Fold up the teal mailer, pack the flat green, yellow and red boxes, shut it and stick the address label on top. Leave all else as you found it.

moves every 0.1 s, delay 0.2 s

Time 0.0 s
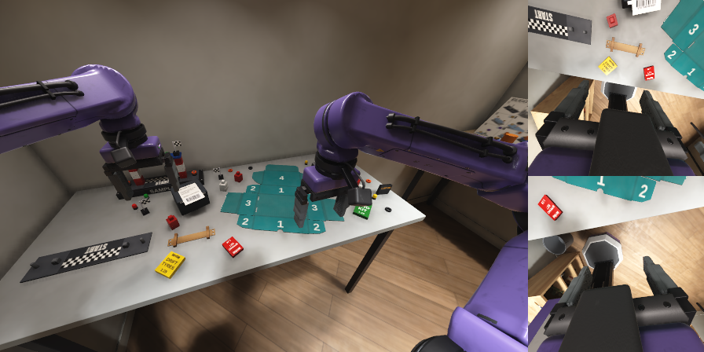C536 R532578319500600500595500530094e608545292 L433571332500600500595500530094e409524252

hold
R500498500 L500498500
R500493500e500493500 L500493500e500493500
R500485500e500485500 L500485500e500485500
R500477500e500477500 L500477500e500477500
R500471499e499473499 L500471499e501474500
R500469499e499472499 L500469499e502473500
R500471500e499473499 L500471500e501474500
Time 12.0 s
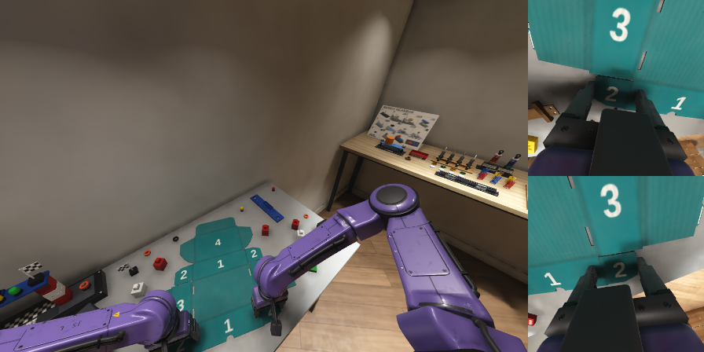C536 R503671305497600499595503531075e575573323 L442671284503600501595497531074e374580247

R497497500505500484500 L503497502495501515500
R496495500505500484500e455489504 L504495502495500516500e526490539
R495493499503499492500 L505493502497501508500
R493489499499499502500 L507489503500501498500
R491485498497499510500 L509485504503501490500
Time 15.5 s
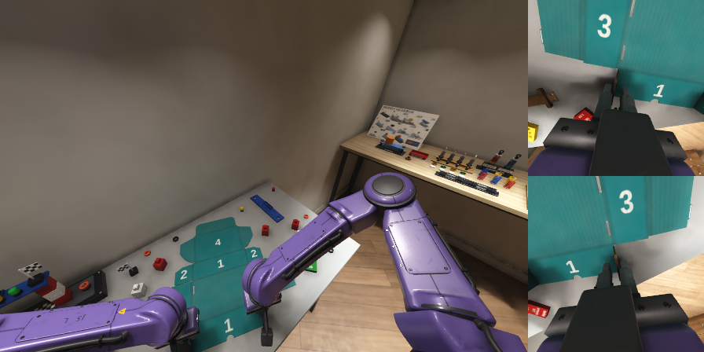C536 R498661302497600509595500531018e569566323 L448661285497600509595500531018e377575251

R500500500
hold
R500500500500500500482 L500500500500500500482
hold
hold
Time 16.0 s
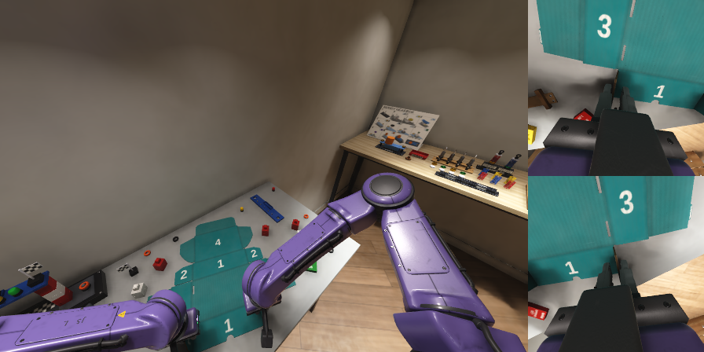C536 R498661302497599510595500531003e568566323 L448661285497599510595500531007e377575251

hold
R500500501499500500500 L499500500498500500500
R500499504493500497500 L498499503492500499500
R499497508485500495500 L497497507485500496500
R498495512477500492500e502508501 L496496511476500493500
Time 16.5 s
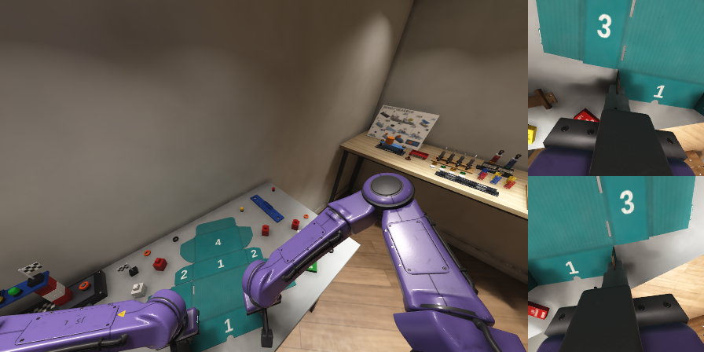C536 R498661302497600507595500531002e569566323 L448661286498600508595499531002e377575251

R497495514471500490500e496513503 L495496513470500491500e511501515
R496496516467500488500e486518504 L494497515466500490500e514506523
R495498516465500488500e475522505 L494498516465500490500e520511529
R495500517465500488500e467525505 L494500517465500490500e525515533
R495502517465500488500e461527504 L494502517465500489500
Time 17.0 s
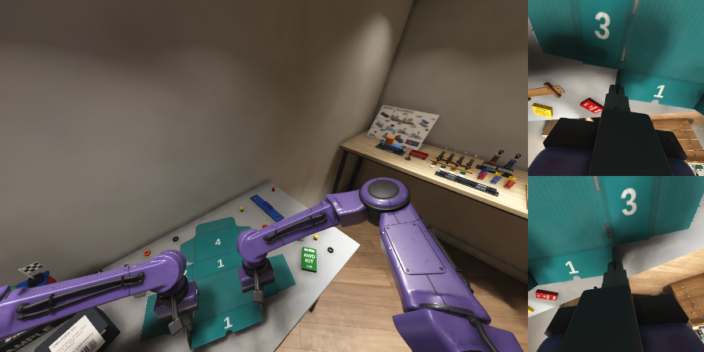C536 R496658308511593465595500531002e566572324 L446658291512593465595500531002e381575258

R496504517465500488500e455531500 L494504516465500489500
R496505516466500488500e448536496 L494505516465500489500
R496506514467500488500e443541490 L495506514467501490500
R496506512470500489500 L495507512470501491500
R497506509478500492500 L496506509478501493500
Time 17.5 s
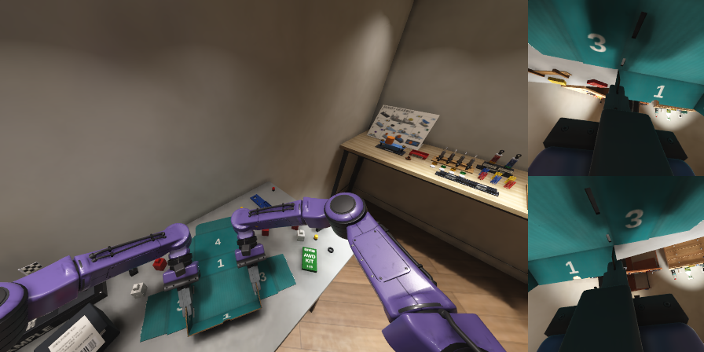C536 R494659315526555420595500531002e546586324 L444659298527555421595500532002e398585274

R498504505487499495500 L498504505487501496500
R501500499502499500500e498494501 L500500499502501501500
R503497494514499504500e523467512 L502498494514501505500
R504496490525500507500e543451518 L503496490524500508500
R505496488530500509500e548451515 L503496487529500510500
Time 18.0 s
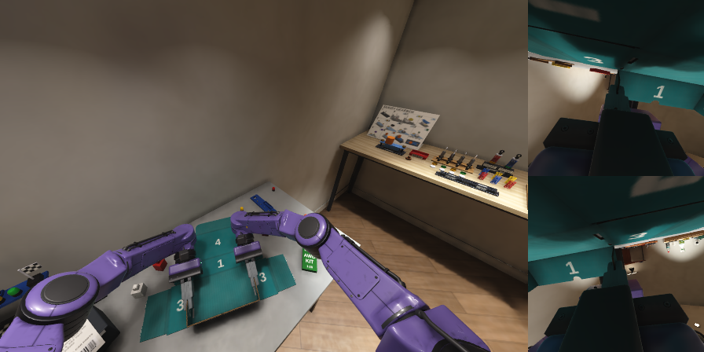C536 R493660315527549417595500531002e537591321 L444660299527549417595500531002e406590278

R505496487531500510500 L503496486531500510500
R505497488530499510528 L503497486530501510528e461477468
R504497490525499508500 L503497490525501508500
R501495494518499506500 L502495495518500506500
R499494502513500505500 L500494503513500504500
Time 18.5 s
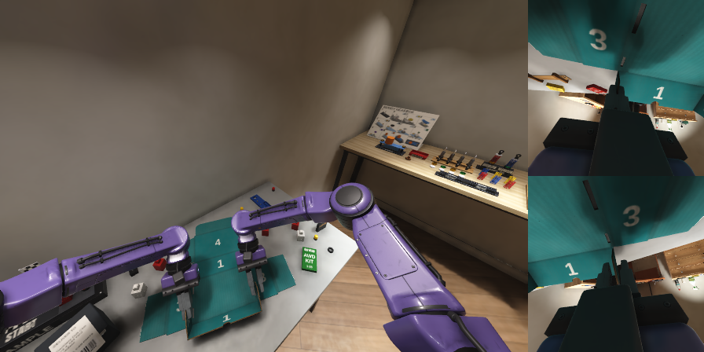C536 R495658311519581444595500531030e556572325 L445658294518581444595500531030e387578265

R497494509512500504500 L498494509511500504500
R496494520516500505500 L493494518516500505500
R496493529522500507500e512482496 L487493526522500507500e489490486
R501494537527500509500e521481495 L477493529527500508500e485491478
R509496538527500509540e528484494 L470496525528500508540e481495473
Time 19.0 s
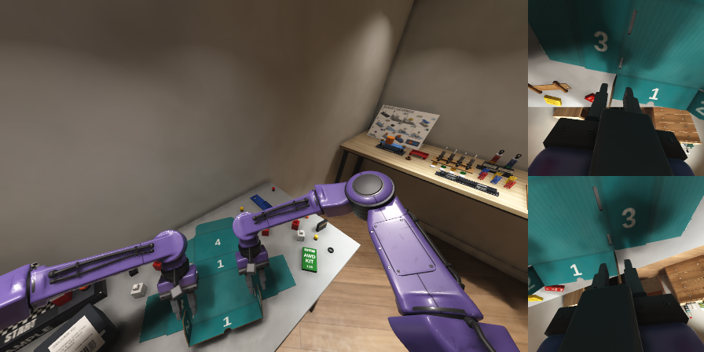C536 R494655317510595469595500531030e560564323 L442655300510595469595500531030e384573260

R523500534522500508540e536489492 L461500514523500507540e476499466
R536505527515500507524e544496491 L455506501516500504540e476505457
R545510521509500505500e551502488 L451510491510500502512e475509454
R549512517506500504500e551508486 L450512485507500500500e478511451
R544511514503500503500 L457511485
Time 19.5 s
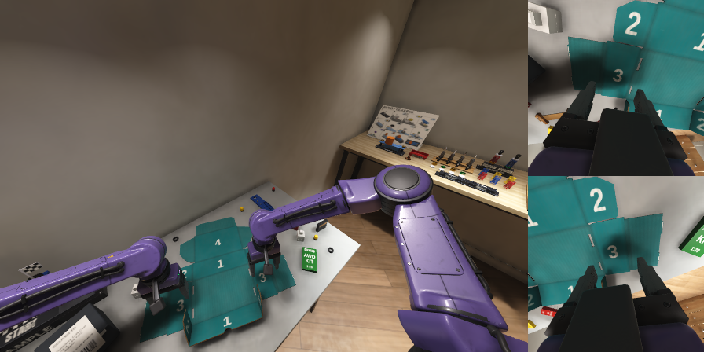C536 R507657331499600496595502531074e577560320 L424657304503600497595498531074e374573245

R534509510502500502500 L466509488503500499500
R521505506 L480505493
L490503497
hold
hold
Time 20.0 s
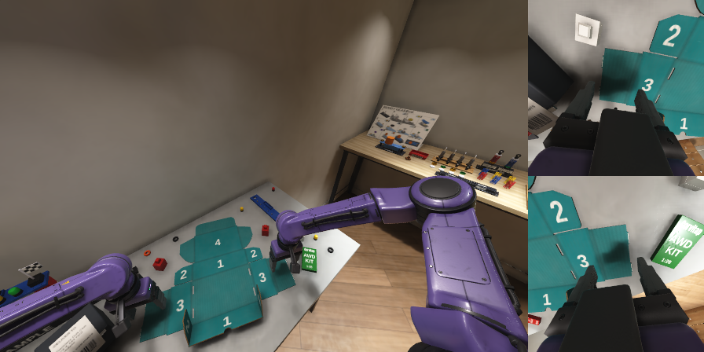C536 R518660334496600498595504531074e590563315 L412660300504600501595496531074e369576232

hold
R500502500 L501502500
R498513500 L501513502
R496526500 L501525503
R495531501500501500500e488516509 L501530503
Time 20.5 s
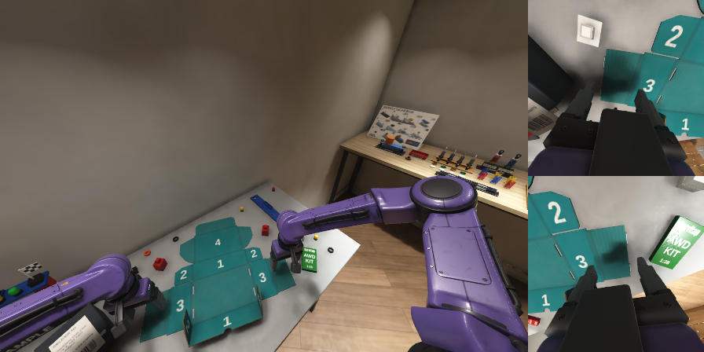C536 R518662335497600498595504532074e589563316 L412662300504600501595496531074e369577232

R495528501 L502528502
R496518500 L503518501
R496510498 L504510501
R496503497 L505503501
R494503497 L507503502
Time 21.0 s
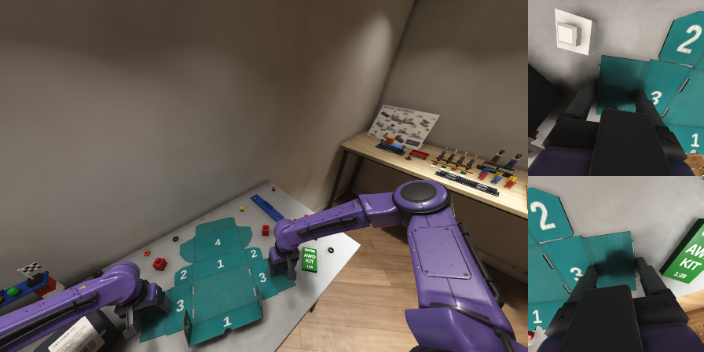C536 R516671335497600498595503531075e585568319 L413671301504600501595496531075e371579237

R494503497
R496502498500500499500 L505502501499500500500
R498501499502500495500 L503501500498500505500e504501510
R498499499503500489500 L502499500496500511500
R498497499505499484500 L502497500495500516500
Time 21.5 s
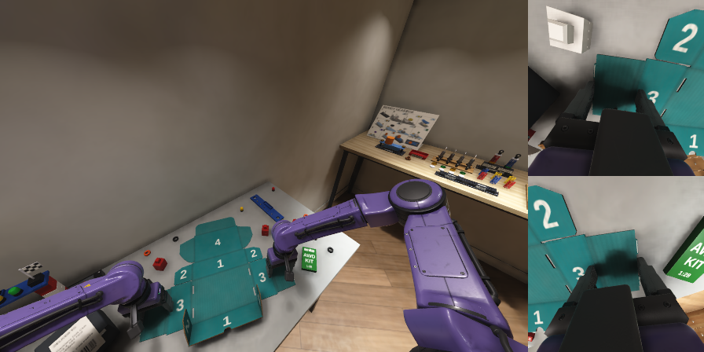C536 R515671334498600500595502530075e582567320 L414671302502600500595498531075e371579239

R497495499505499483500e461488508 L503496501494501517500
R495491498503499489500 L505491502496501510500
R492485497500500497500 L508485502499501502500
R489480496498500504500 L511479503501501495500
R486475495497500508500 L514476504503501492500e495495489
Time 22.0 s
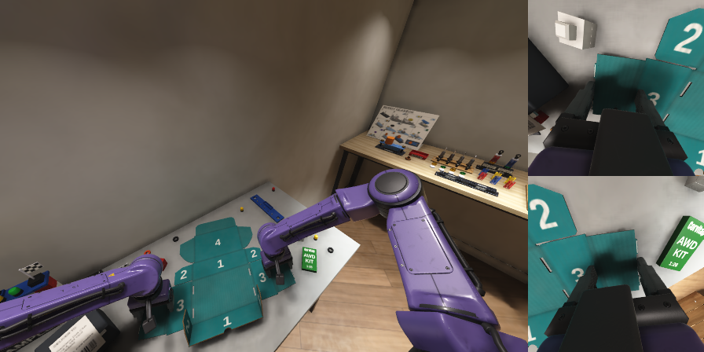C536 R514667333517598505594483530076e571562321 L416666301484599494594517531076e376575248

R482476493497499509500 L518476505503500491500e496497491
R479478493497499509500 L521478506503500491500
R480483494497500508500 L520483506502500493500
R485490495498500506500 L515490504501500494500
R499499499498500505500 L502499500501500495500
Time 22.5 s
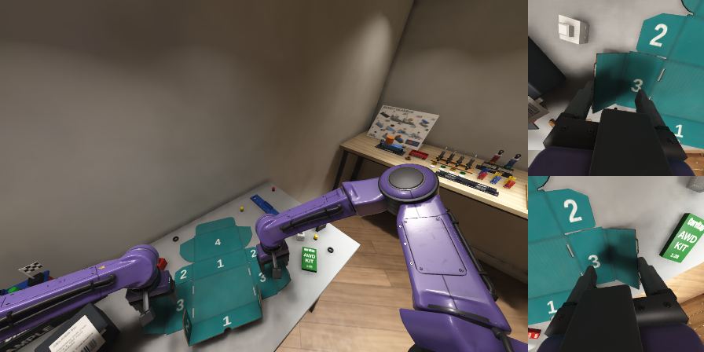C536 R508657332507600502595493531076e574558320 L422657304493600498595507531075e374573246

R512507503499500504500e520510497 L489507496501500496500
R521514506499500504500 L479514493501500496500
R522516508499500503500 L478516494501500497500
R514510513499500503500 L483509502501500497500
R501500518499500502500 L489500514501500498500
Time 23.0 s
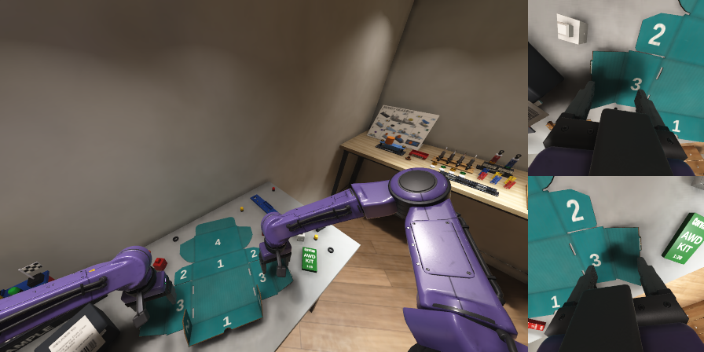C536 R513661333501600500595499531074e582561319 L417661302499600499595501531074e372575240

R482494526499500502500 L498494531501500498500e507501518
R467494532499500502500 L507494545501500498500e514501533
R454498535499500502500 L517498554e522503546
R450501533500500502500 L522501556501500498500e527503549
R456502525 L522502547e524504539
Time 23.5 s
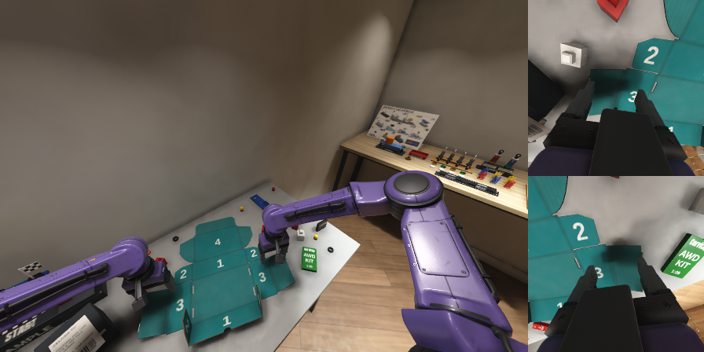C536 R504659344498600498595502531074e575563322 L417659316502600500595498531074e375575248

R467502517 L516501534
R482499509500500501500 L509500517
R492499503
L501500501
hold
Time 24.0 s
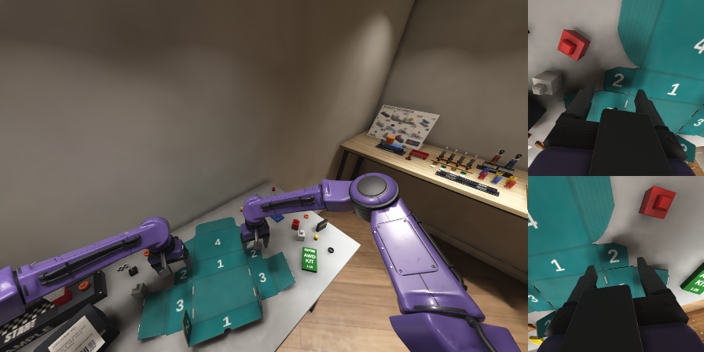C536 R491660352497600498595504531074e562567324 L424660330503600501595497531074e383577260

hold
R498513500 L502513501
R496526499e494516502 L503526501
R496533498 L504533501
R497528499 L503528501
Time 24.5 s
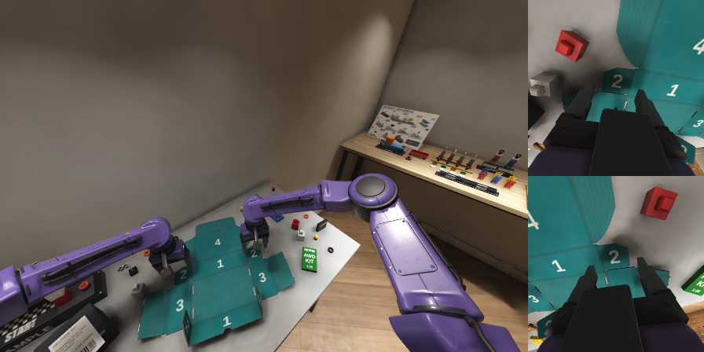C536 R490663351497600498595504531074e561569325 L424663330503600501595497531074e384578262

R497518499 L503518501
R497510498 L503509500
R495503498 L505503501
R493503497 L507503502
hold
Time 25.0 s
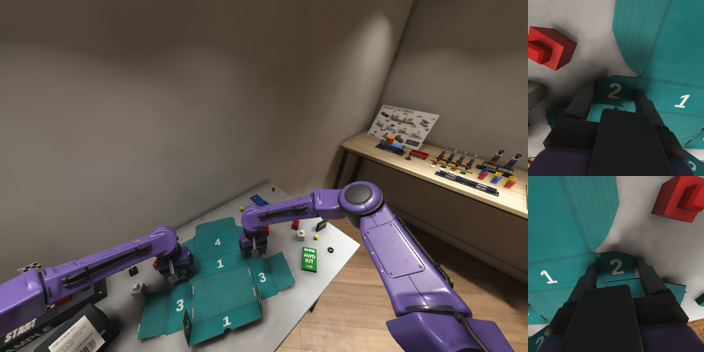C536 R489671351497600499595504531074e557574325 L425671331503600501595497531074e386582264

R496503499500500499500
R497501500502500495500 L503501501498500505500e506501506
R497499500503500489500 L503499501496500511500
R496497499505500484500e467494497 L503497501494500516500
R496496499505500484500 L504496502494501516500
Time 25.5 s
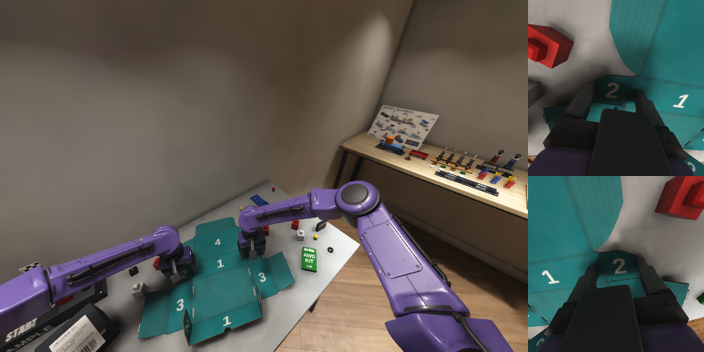C536 R488671351502600501595498531075e553573325 L426671331498600499595502531074e388582266

R495493499503500492500 L505494502497501508500
R493490499499499501500 L506490503500501499500
R490485498497499509500 L509486503503500491500
R489481497496500513500 L510480504504500487500
R488481495495500516500 L513480503505500484500
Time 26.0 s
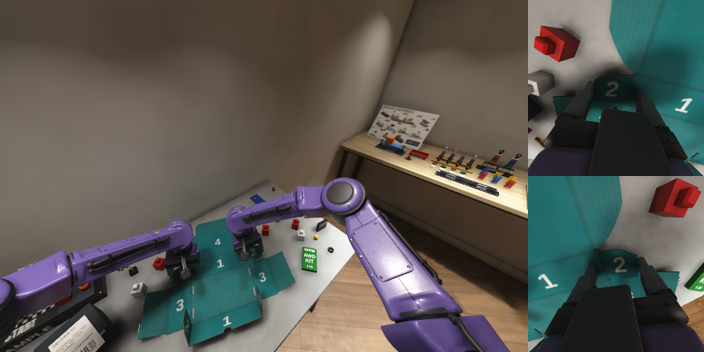C536 R487665350511599503594489531076e548569324 L428666331489599496594511531076e392578269

R487482495494500517500 L513482504506500483500
R488485495494500517500e529503501 L513485504505500483500
R487487495494500516484e525507501 L513487504505500484483
R486491495495500515500e520509501 L515491504504500485500
R482495493495500514472e512510501 L517495505504500486466
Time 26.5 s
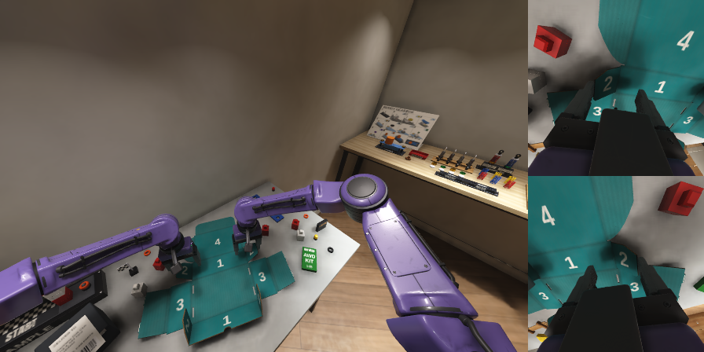C536 R483658350491600497595510531070e559568325 L431658333509600503595490531076e385577263

R479503493495500513500e508513501 L521504506503501486500e496515495
R477511493494500512488e504517501 L522511507503500487488e498518497
R477518493495500512500e500521502 L523518507503500487500
R477522493495501511500e498525502 L522522507503500488500
R476524493496501512500 L523524508503500488500
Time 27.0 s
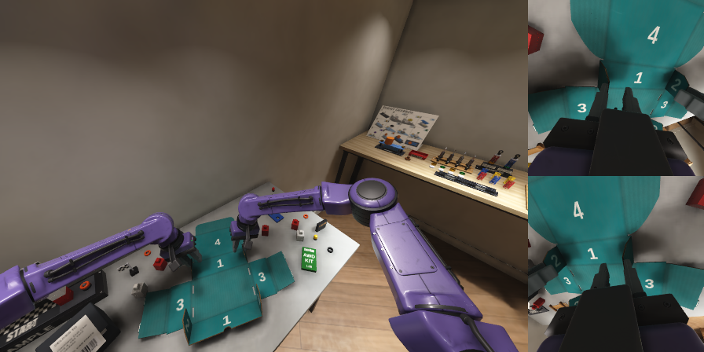C536 R474656347473596491591529530030e562572326 L440656336527596509591471529030e383581262

R475516493496500512500 L524516510504500489500
R482515493497500510500 L520515505504500491500
R489514495498500507497 L513514502503500493500
R495511498 L505511501502500495497
R499505500 L500505500500500498500
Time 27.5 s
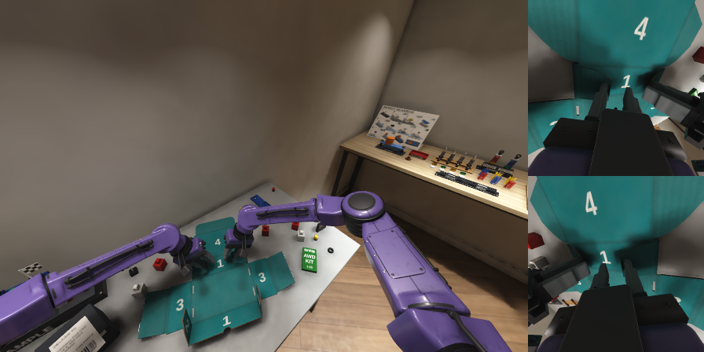C536 R466665343459590486586544527028e561583325 L449665338541590513586457528030e386589262

R507494503502500496500 L492494498498500505500e498494499
R515485505504500490500 L485485496496499511500e499485502
R520478506505500484500 L481478494495500516500
R523478507505500480518 L478478493493500518518
R532486510501498472500 L467486492485502523500
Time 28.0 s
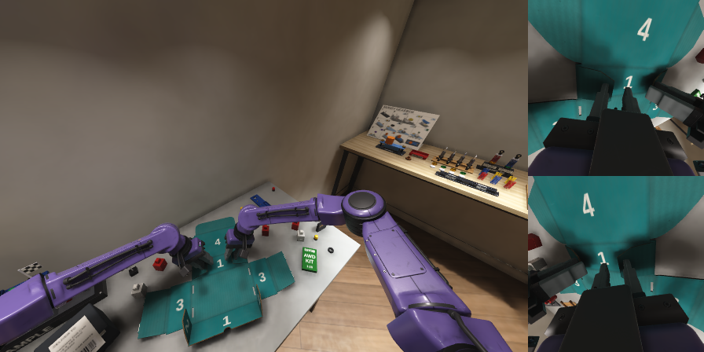C536 R469662345466593489589536528028e561578325 L445662337534594511589465529027e385585262

R540494514495498465500e464485497 L457495492476503525495e527481529
R533502512488497470484e460504498 L465502495473503518500e533494531
R518506507484498480473e464518498 L481505498476502507473e531506527
R505507501485499491500 L496506500482501499500
R500504499489500496500 L500504499488500497500
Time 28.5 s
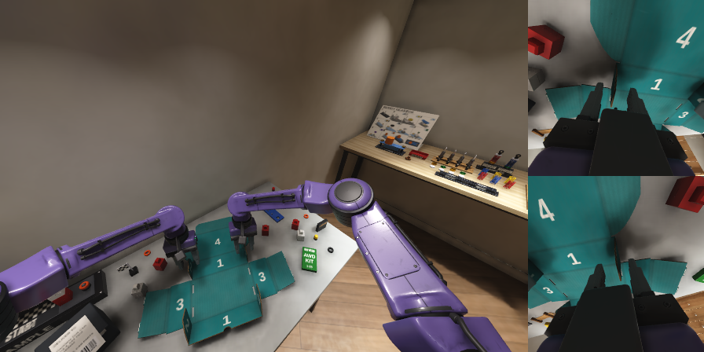C536 R482659349507597477595500531019e548573324 L432659334508597478595500531045e395579272

R500501498494500498500
hold
hold
hold
hold
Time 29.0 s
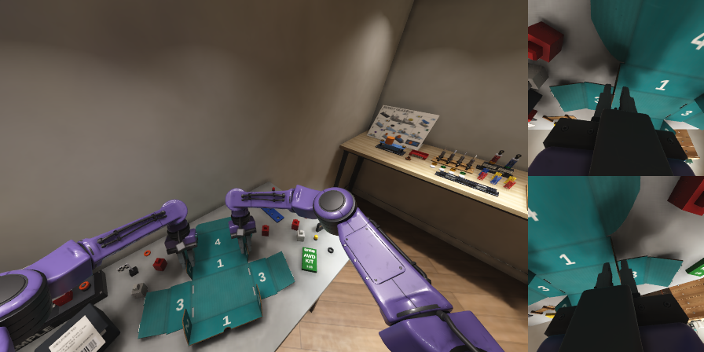C536 R482660349510595470595500531019e543577324 L432660334510595470595500531018e399581275

hold
hold
R500500500500500500482
hold
hold
hold
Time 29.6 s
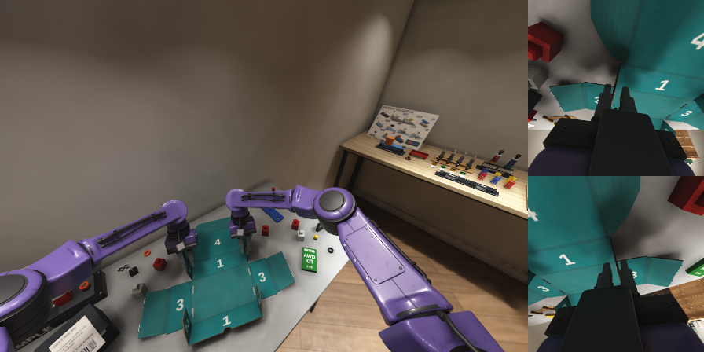C536 R482660349510595470595500531002e543577324 L432660334510595471595500531018e399581275

R500500499504500501500 L500500499499500500500
R501498498510500503500 L500498498498500500500
R502496495518500505500 L501497496
R503495492524500507500 L502495492
R504495489528500509500e532466498 L504495489
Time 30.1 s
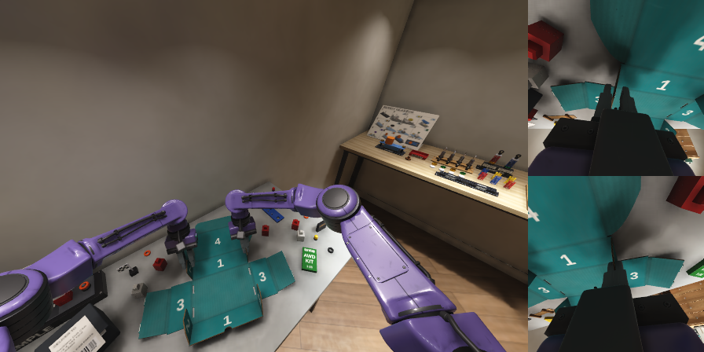C536 R482660348507598480595500531002e547573324 L432660333510595469595500531018e400581275

R504496487531499510500e527466495 L504495486
R504498485531499510500e518469493 L504496487
R504500485530499510500e506471492 L504498487
R504501487525499509500e500480494 L503499489
R503502489520499506500e496489497 L503500491
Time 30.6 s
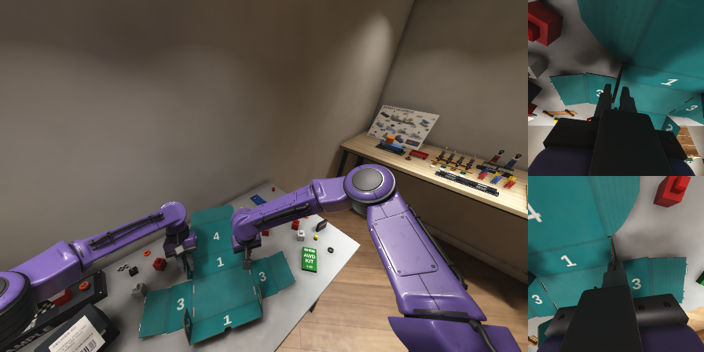C536 R484658343493597525595500530002e557558322 L433658328510595469595500531018e396578273

R501503493513499504500e495496499 L502500495499500500481
Re496500500
hold
L499500500
R500502500500500499516
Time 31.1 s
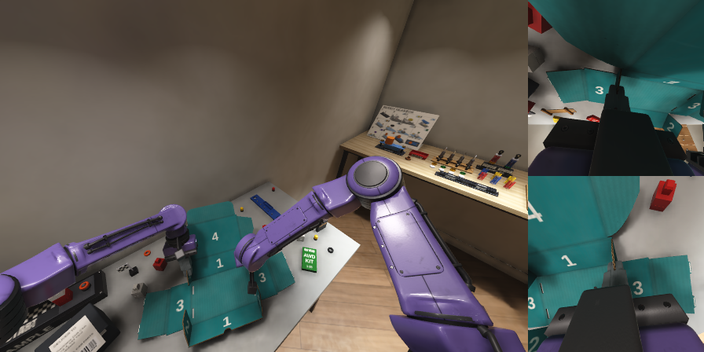C536 R485658340486589543595501531002e556554321 L434658326510594469595500531002e394578272

L499500500500500500500
hold
hold
hold
hold
R501496499499500500504 L500501499504501501500
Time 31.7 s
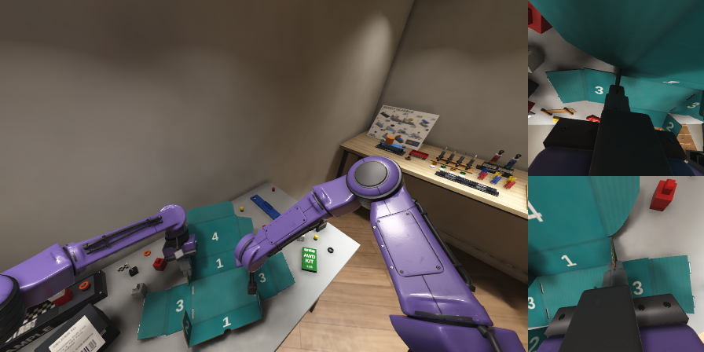C536 R485658340486590542595500531018e556555321 L434658326511594468595500531002e394578272

R503489493496500499500 L501503496509501503500
R503482492493500498500 L502504492516500506500e481493483
R502479494490500496500 L503505489523500508500e475493476
R503477493486500495500 L503506486527500509500e474492473
R506475484480500493500e513491496 L503508486529501510500e476493472
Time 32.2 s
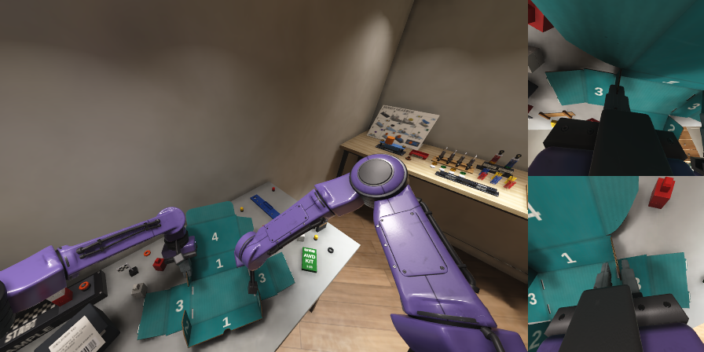C536 R486654338487592538595500531022e558551320 L434658325506598480595500531002e389575267

R510478470477500493500e515494496 L503510486529501510500e481496477
R515485457477500493500e514497496 L503512487528501509500e486502481
R517495450482500494500e511497497 L504512488523500508500e491506488
R516503450488500496500e507497498 L503512490519500506500
R514508457492500497478e504499499 L503511492512500504500
